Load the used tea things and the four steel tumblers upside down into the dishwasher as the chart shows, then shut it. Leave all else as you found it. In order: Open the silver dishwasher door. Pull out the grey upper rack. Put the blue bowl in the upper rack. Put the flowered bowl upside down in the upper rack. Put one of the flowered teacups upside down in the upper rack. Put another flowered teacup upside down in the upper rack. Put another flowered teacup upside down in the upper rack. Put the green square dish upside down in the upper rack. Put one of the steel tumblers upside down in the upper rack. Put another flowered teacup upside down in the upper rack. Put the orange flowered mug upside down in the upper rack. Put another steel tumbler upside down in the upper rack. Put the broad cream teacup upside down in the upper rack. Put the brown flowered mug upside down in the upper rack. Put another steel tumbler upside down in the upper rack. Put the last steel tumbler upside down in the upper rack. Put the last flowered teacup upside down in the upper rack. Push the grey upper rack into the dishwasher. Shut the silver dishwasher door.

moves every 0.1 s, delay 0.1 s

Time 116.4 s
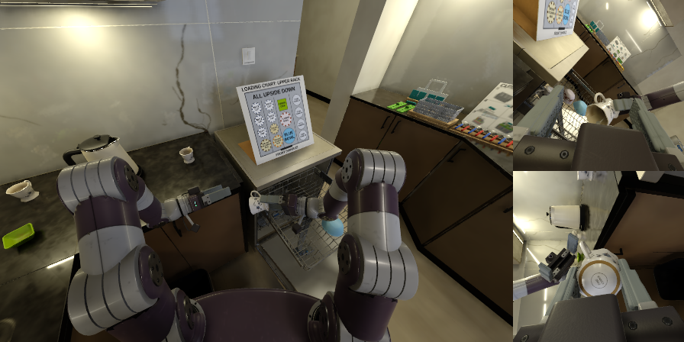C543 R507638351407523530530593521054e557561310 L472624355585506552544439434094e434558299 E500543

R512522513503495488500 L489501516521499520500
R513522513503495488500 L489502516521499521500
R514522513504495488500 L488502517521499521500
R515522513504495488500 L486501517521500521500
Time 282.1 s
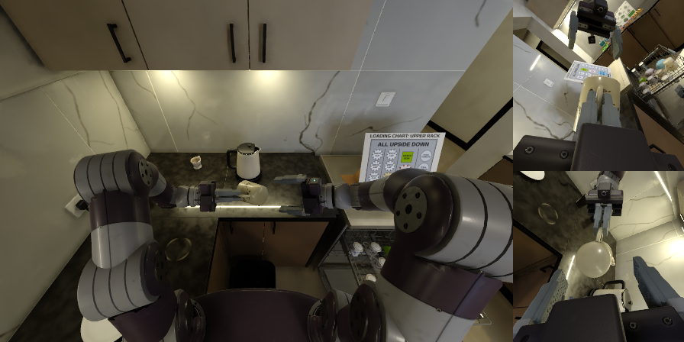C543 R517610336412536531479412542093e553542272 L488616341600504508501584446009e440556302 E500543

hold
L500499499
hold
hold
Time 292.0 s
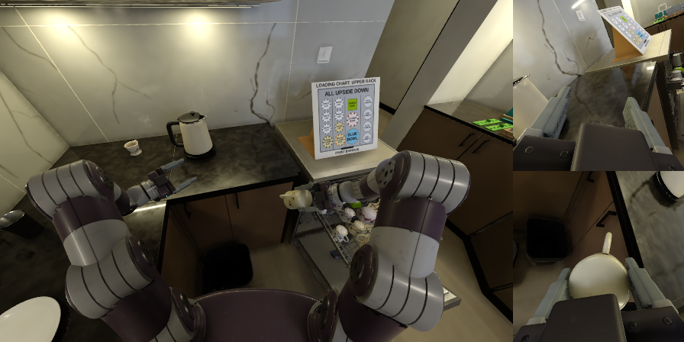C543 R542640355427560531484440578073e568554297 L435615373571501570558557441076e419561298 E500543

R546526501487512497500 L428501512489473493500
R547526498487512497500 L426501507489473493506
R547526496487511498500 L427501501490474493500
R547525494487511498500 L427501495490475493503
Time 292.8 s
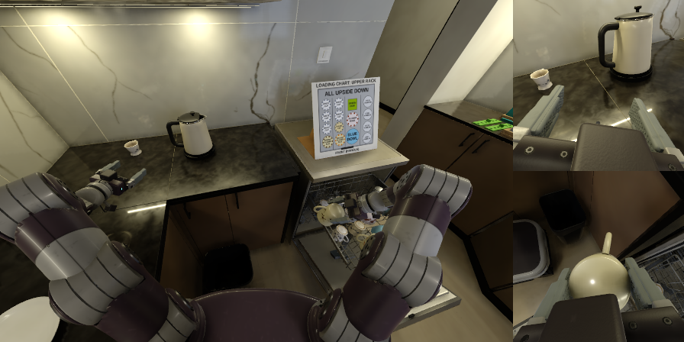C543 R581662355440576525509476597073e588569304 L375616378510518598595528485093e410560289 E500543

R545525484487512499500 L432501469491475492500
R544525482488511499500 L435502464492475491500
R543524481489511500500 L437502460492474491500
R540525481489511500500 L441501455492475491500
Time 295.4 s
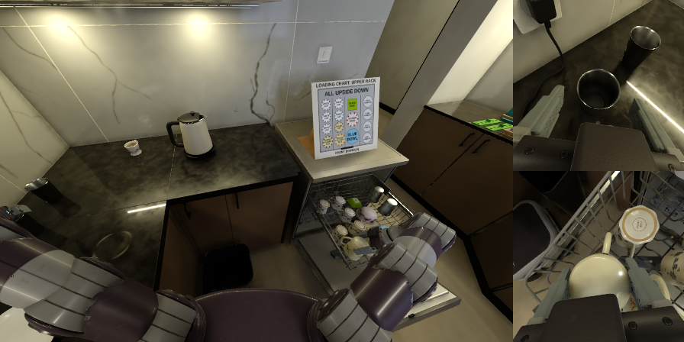C543 R620707340448584514542511590073e612609303 L295626324438562548562500579093e393567276 E500543

R500499499
R499501499
R498503498
R498504498
R499504498
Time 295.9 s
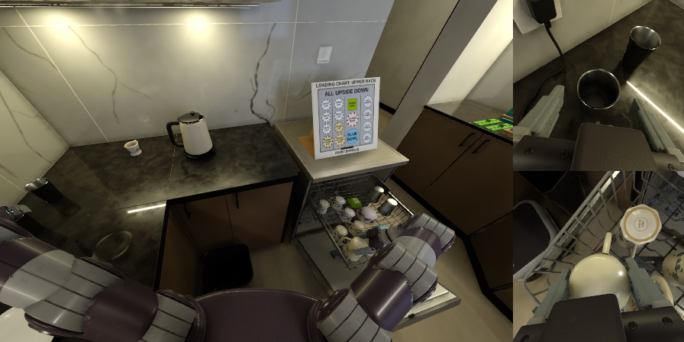C543 R620709339448584514542511590073e612610303 L295626324438562548562500579093e393567276 E500543

R500504499
R501504499
R500505499
R500505499
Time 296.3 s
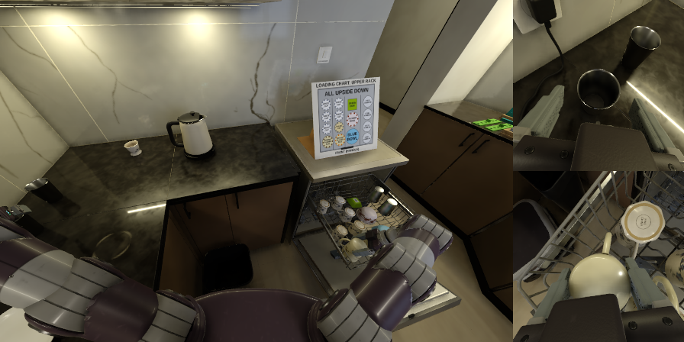C543 R620711339448584514542511590073e612612303 L295626324438562548562500579093e393567276 E500543

R500504500
R500498499
R500498499
hold
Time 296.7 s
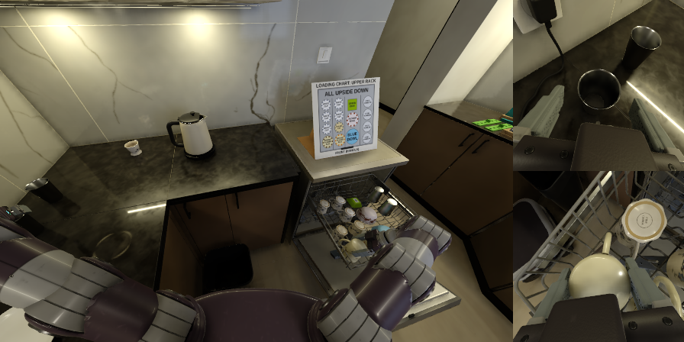C543 R620712339448584515542511590073e613613303 L295626324438562548562500579093e393567276 E500543

hold
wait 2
R500499499500500500516
hold
L499500499
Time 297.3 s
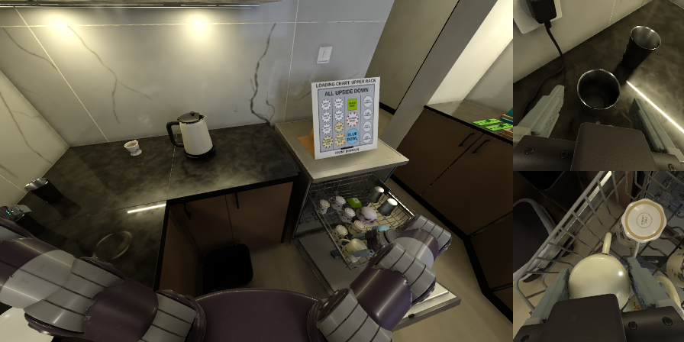C543 R620712339448584514542511590078e612613303 L295626324438562548562500579093e393567276 E500543

R503495499 L492506506
R507489498 L483513514
R510481497 L478518517
R512476496 L479518516
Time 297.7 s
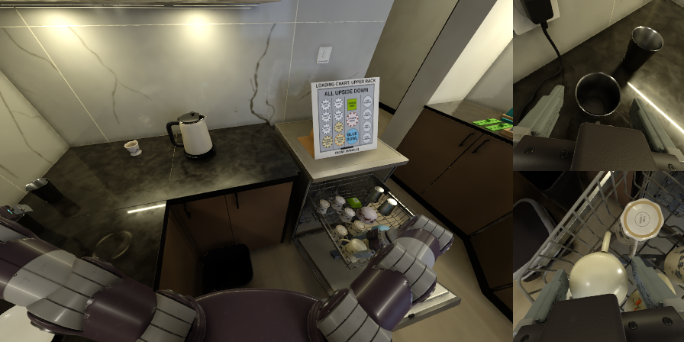C543 R621710339448584514542511590089e613612303 L292628326438562548562500579093e390572278 E500543

R513473496 L483515513
R512473496 L487511510501500501460
R508481497 L493506506501500501460
R504492498 L497501502500500501460
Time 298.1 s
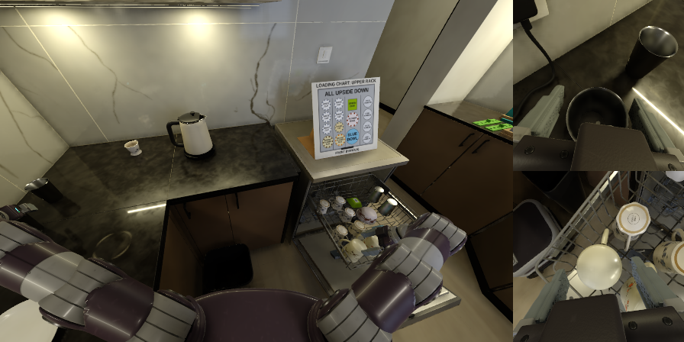C543 R626699338448584515542511590089e614605300 L285635332438562548562500579093e384585282 E500543

L500499500500500501490
L500499499501500500490
L500499499501500500490
hold
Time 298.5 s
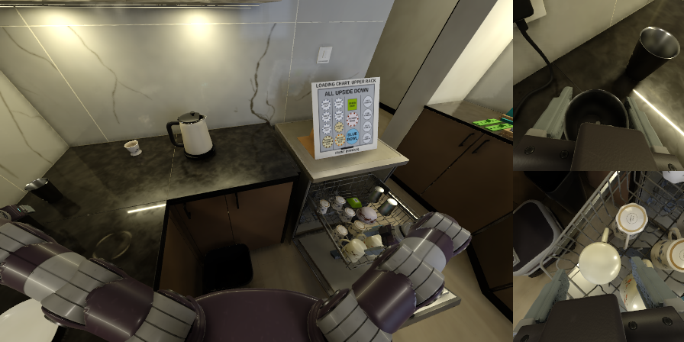C543 R627697337448584514542511590089e614604300 L284636333438561549562500579071e383586282 E500543

hold
R496488501502499501500 L511489491
R491477504503497502500 L523479485
R481474509506493503500 L538473489502502498500
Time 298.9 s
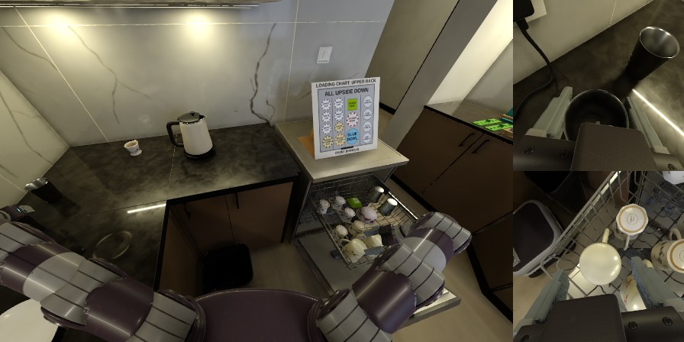C543 R626696337447584515542510590089e614603300 L285635332438561549562500579071e385583281 E500543

R471478514508491504500 L548477502504505494500
R466480517510490505500 L553486521506508492500
R464481517510489506500 L554494536507509490500
R463480516511489506500 L556499542508510489500
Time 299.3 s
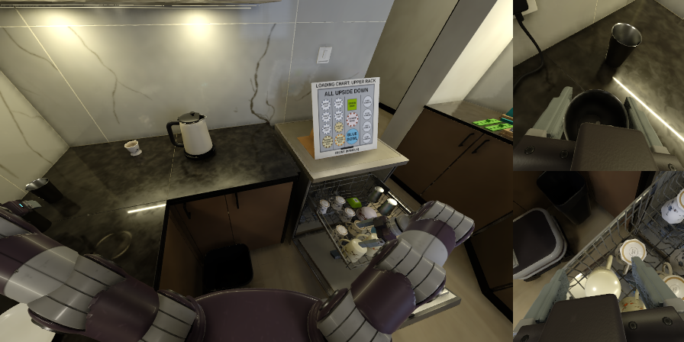C543 R617687342443580517533504594089e609594303 L300626331442561554565494576071e395566279 E500543

R463480514511489506500 L558499542508510489500
R463479512511489506500 L560498539508511488500
R462479511511490507497 L561498536508511488500
R462479510512490507500 L563498534508511488500
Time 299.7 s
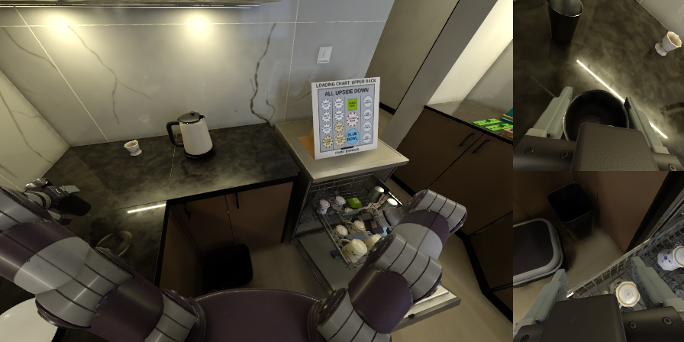C543 R600679349433572518515489598089e603588306 L327626350462562569572474564071e404559282 E500543

R462479509512490507500 L564498532508511487500
R461478508512490507500 L566498528508511487500
R461479506511490508500 L566498525507511487500
R461478505511490508500 L568498522507511486500
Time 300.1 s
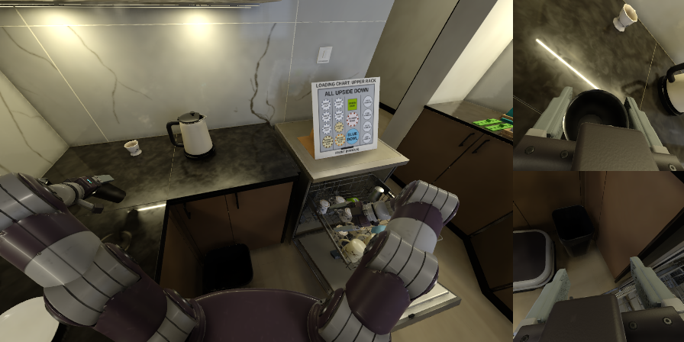C543 R584670353424563519503474597086e597583308 L353626364483559579575455549071e411555285 E500543

R462478503512491508500 L569497519506512485500
R461477501512491508500 L570497516506512485500
R462476500512491509497 L571497512506512485500
R462476498511491509497 L570497508505512485500
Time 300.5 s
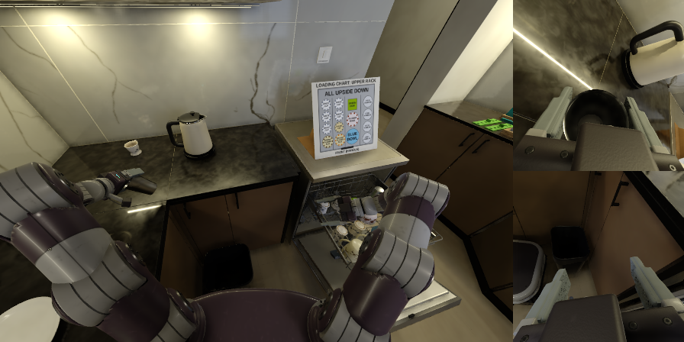C543 R567661355416551517493458591086e590578310 L381625372506552585570437534071e418552288 E500543

R462476497511491509500 L572497506505512485500
R462476495512491510500 L571496502505512484500
R462476494512492511500 L572496497504513483500
R463475492511492511500 L571496493504513483500
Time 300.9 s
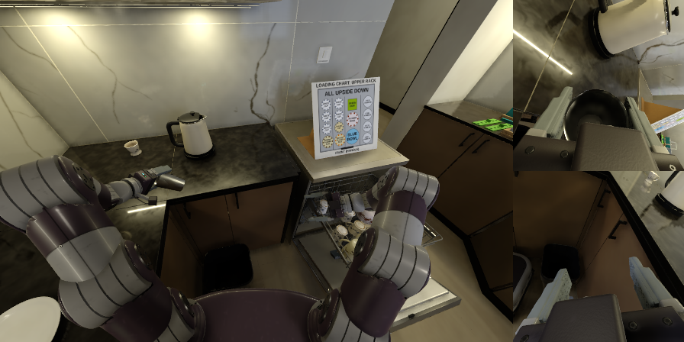C543 R553653354409540513488445583083e583575312 L407625375527544586561423520071e424551290 E500543

R464474490511492511500 L571496489503513483500
R465474489511492511500 L569496485503514482500
R465474487512493512500 L569496481502514481500
R467474486511493513500 L566495476501514481500
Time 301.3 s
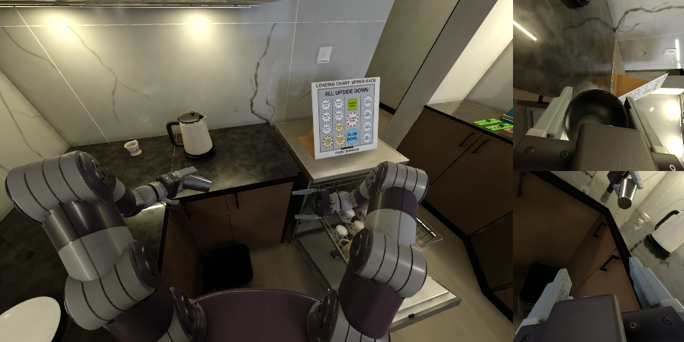C543 R536642350403522507489429570083e576572313 L440624371553529580541409506071e430551292 E500543

R468473484511493513500 L566495472501514481500
R469472482510494514500 L563495467500515480500
R470471481510494514500 L560495463499515479500
R474473482510494513500e490498500 L553495462498515480500e509513523
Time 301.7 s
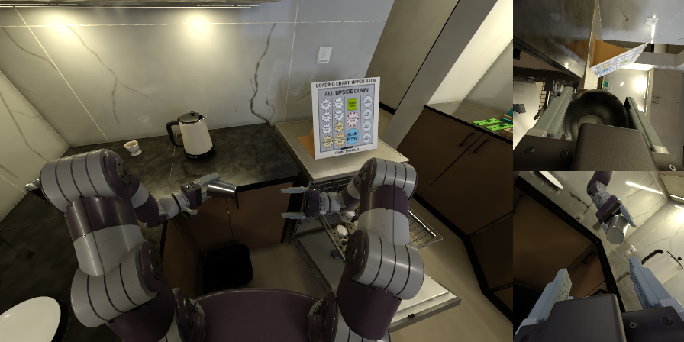C543 R522631344400504499497418557083e569569313 L467623361573511568515401500071e435553297 E500543

R479476483508495512500e486497502 L544495464498514482500
R487485489505497508500 L527497477499509488500
L510498490
R500499498500500501500
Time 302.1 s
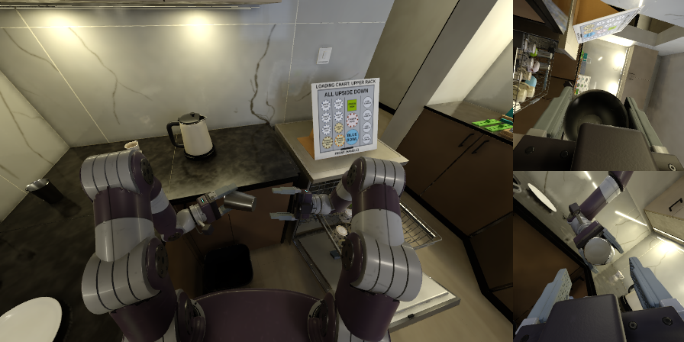C543 R513623337401489492506413548083e563568313 L485622348584495554492400502071e439558305 E500543

R500499499
R498499498
R485497494500501500500
R472495491500502500500
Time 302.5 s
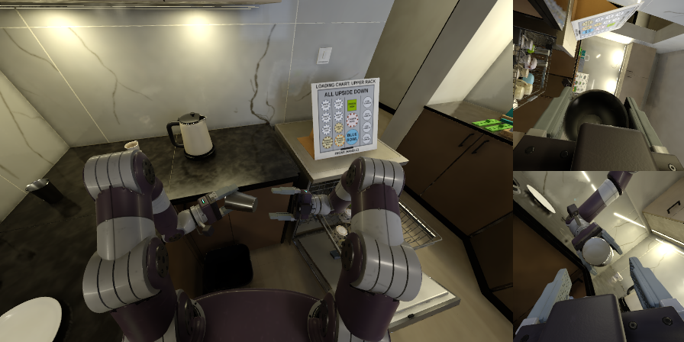C543 R512623337401488492507413548083e563568313 L485622347584494554491400502071e438559305 E500543

R465494492500502499500
R466495495499502499500
R472496497
R480497498
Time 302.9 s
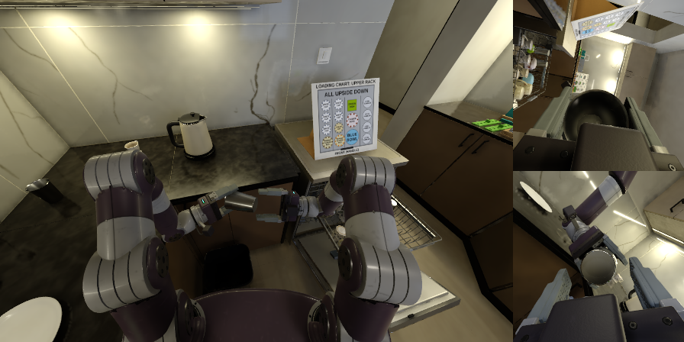C543 R501621335401488495508413548083e555565311 L485622347584494554491400502071e439559305 E500543

R489498499
hold
R500499499
R501499499500500500460
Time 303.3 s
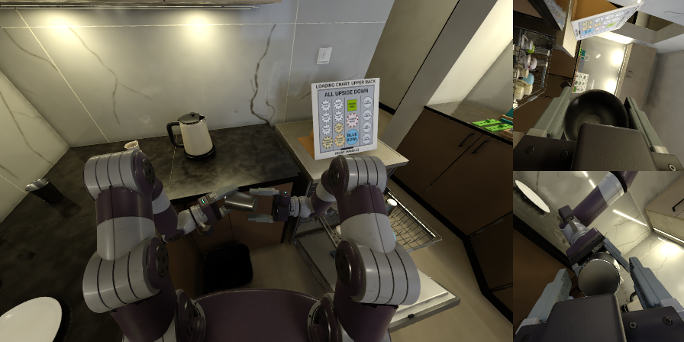C543 R494620334401488496508413549083e551564310 L485622347584494554491400502071e439559305 E500543

R500499499501500500460
R500499499501500500460
R500499499500500500490
R500499499500500500490
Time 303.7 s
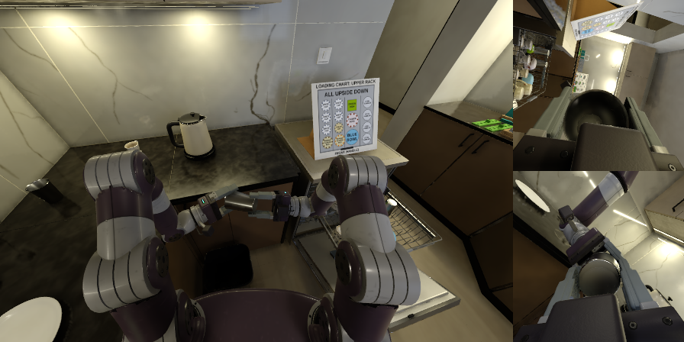C543 R494620334401488495508413548056e551564310 L485622347584493554491400502071e439559305 E500543

R500499499500500500490
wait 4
B501496500
B504486500
B509471500
L505500500 B513457499
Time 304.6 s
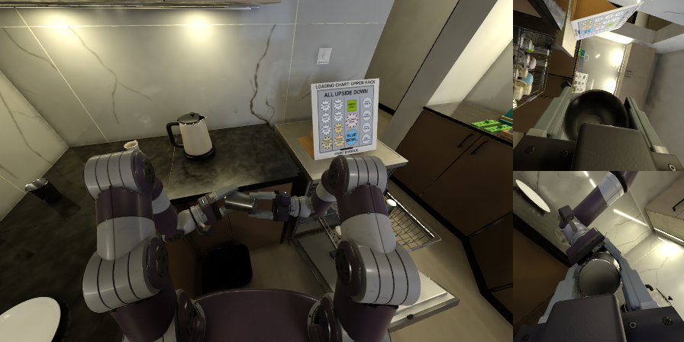C543 R494620335401489496507413548056e553564311 L485622348584493553490400502071e440559306 E500543

B515449499
B516446499
B516448500
B513456500
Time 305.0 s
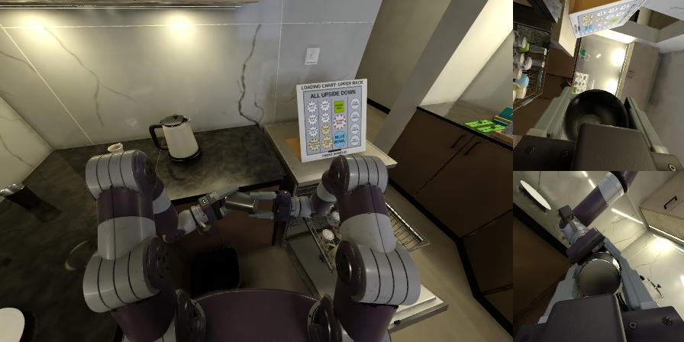C543 R494620334401488495508413549056e551564310 L485622347584494554491400502071e438559305 E500543

B509468499
B505484499
hold
hold
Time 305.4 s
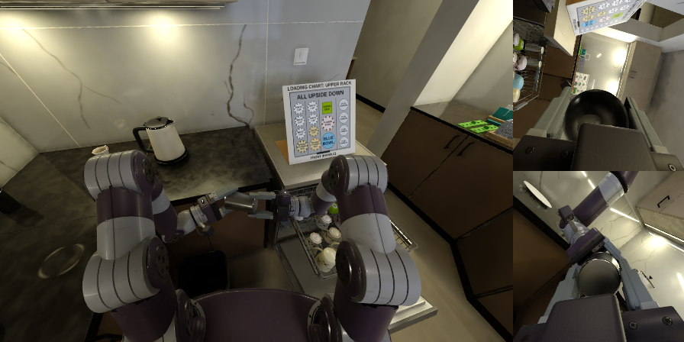C543 R493620334401488495508413549056e549564310 L484622347584494554491400502071e436559305 E500543

hold
hold
hold
hold
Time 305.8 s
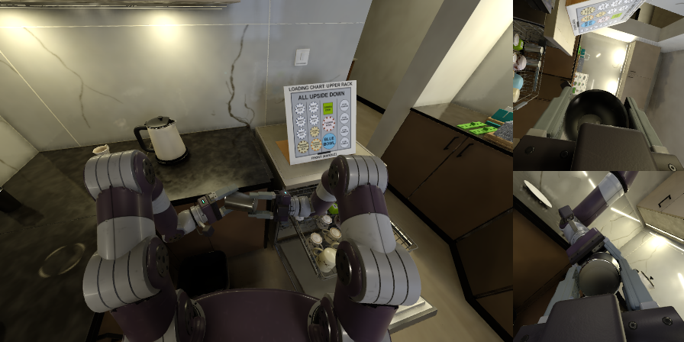C543 R494620334401489495508413549056e551564310 L485622347584493554491400502071e439559305 E500543

hold
R500499499 L500499499500500500523
hold
hold
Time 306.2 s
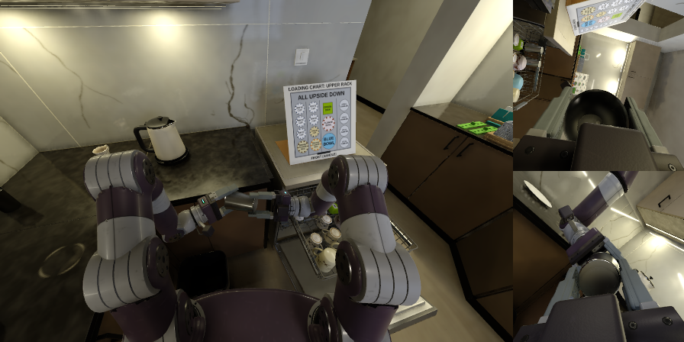C543 R494620334401489495508413549056e551564310 L485622347584493553491400502083e439559305 E500543

hold
L499499499
R514502504498501498500 L492500494
R534506513495503495500 L483500488
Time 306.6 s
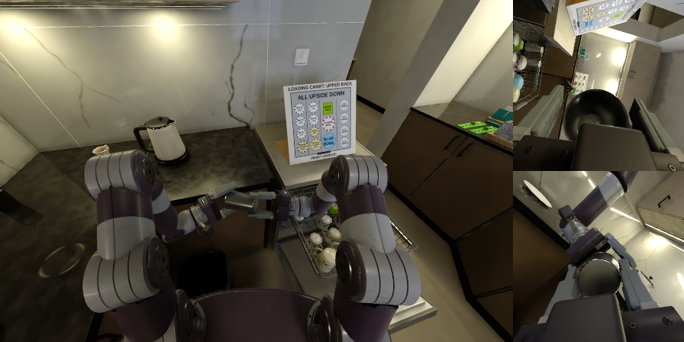C543 R494620334401489496508413549056e551564310 L485622347584493554491400502094e439559305 E500543

R546509525490506490500 L475501482
R548512537484510485500 L470501479
R550514542480514483500 L472501481
R553515541479516483500 L479501486
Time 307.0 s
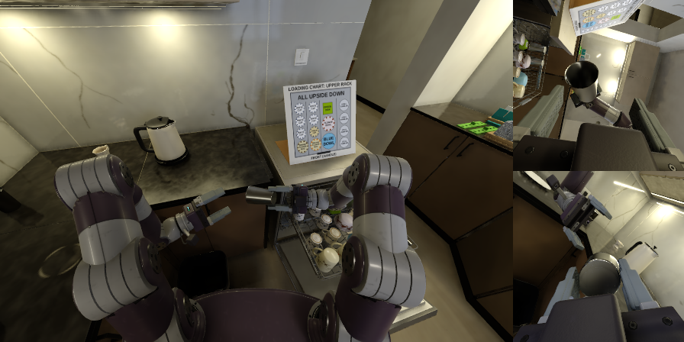C543 R513625347400506507500423563056e561563309 L473623340584494554491400502094e429559301 E500543

R557516538479518485500 L489501492
R561518534479519486500 L497500496
R563519529479520488500
R565520525480520489500
